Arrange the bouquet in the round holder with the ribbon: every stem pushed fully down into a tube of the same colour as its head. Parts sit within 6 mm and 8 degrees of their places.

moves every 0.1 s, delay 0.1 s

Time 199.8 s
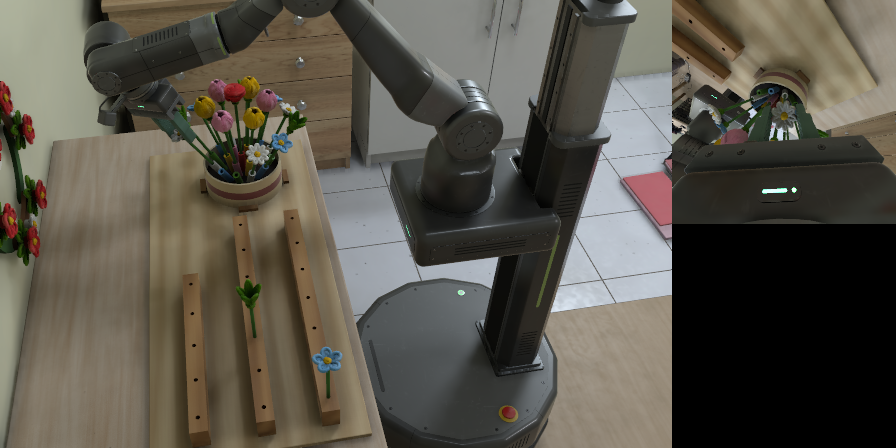C544 R427719534541590513420529553034e489630525

R506508502
hold
hold
hold
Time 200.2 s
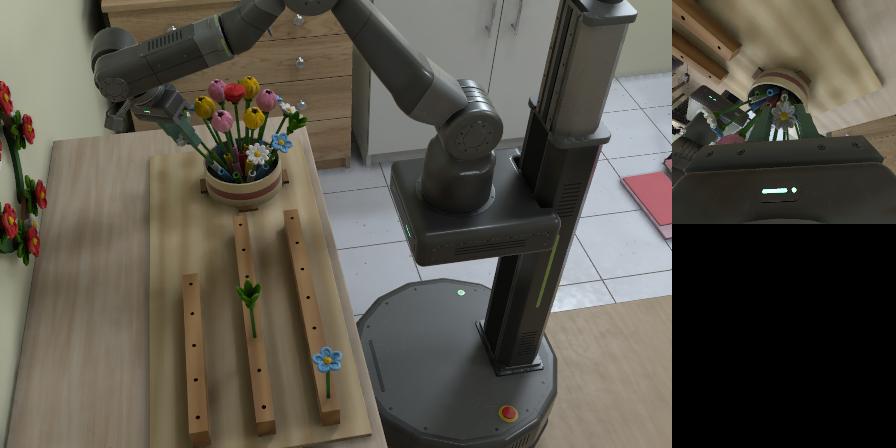C544 R428721535541590513420528553034e489630525

R501499500500500500500
hold
hold
hold
R501499500500500500516
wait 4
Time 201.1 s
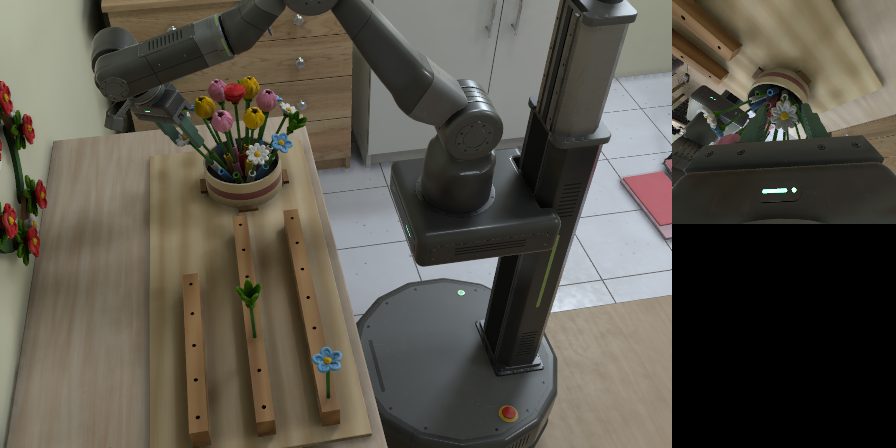C544 R428721535541590513420528553050e489630525

hold
R500497500
R496490499
R493482498
R492478497
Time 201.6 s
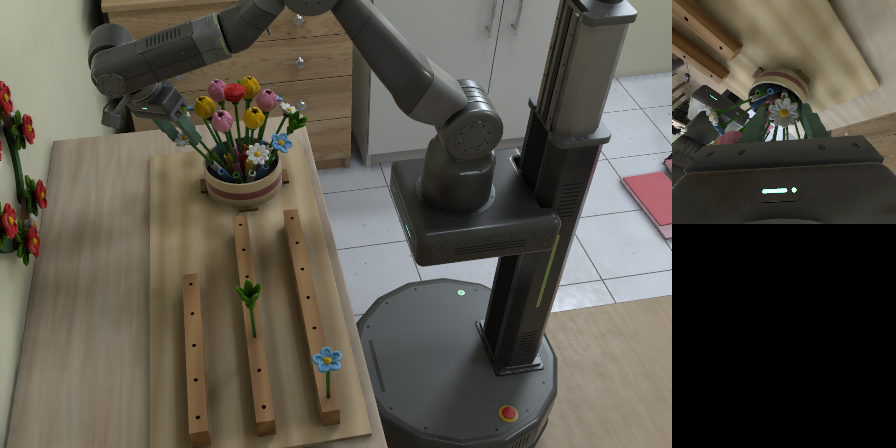C544 R427717534541590513420528553050e489630525

R494479495500500500507
R499485490
R507490483500501500500
R516493471501504502500
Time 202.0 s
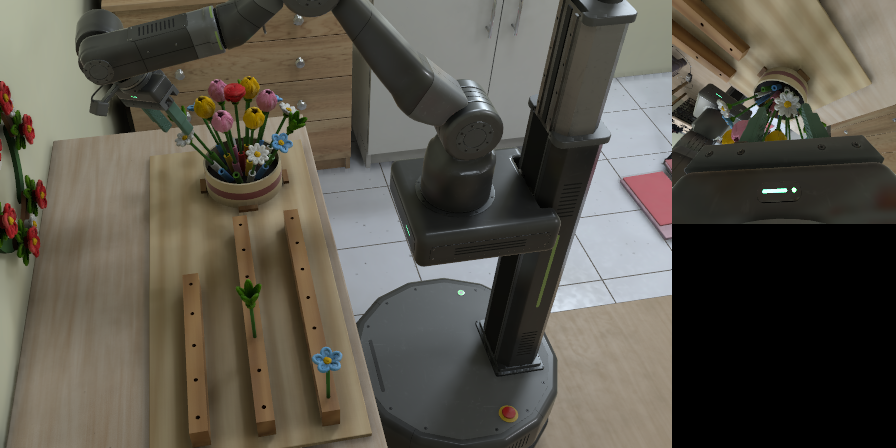C544 R426710530541590512421528554054e490629523

R523495462501508503500
R527497456501510504500
R528499455501510504500
R529500454501510504500
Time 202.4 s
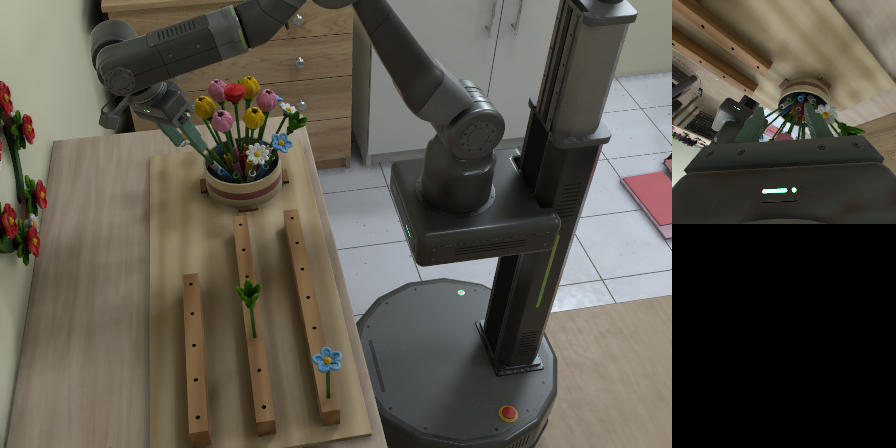C544 R436709512537592509427523564057e501622517

R529500455501511504500
R529500455501511504500
R528500455500511504500
R528501455500511504500
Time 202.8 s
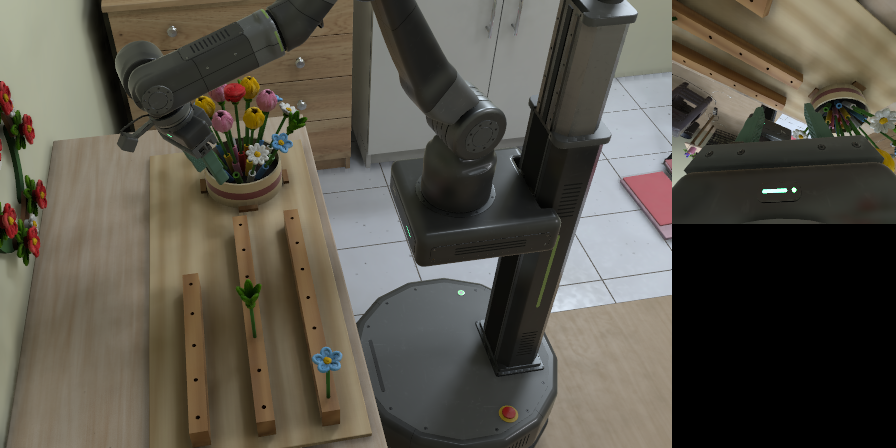C544 R448710492532594505437517576057e512617512

R528501455501511504500
R528501455501511504500
R528502455501511504500
R528501455501512504500
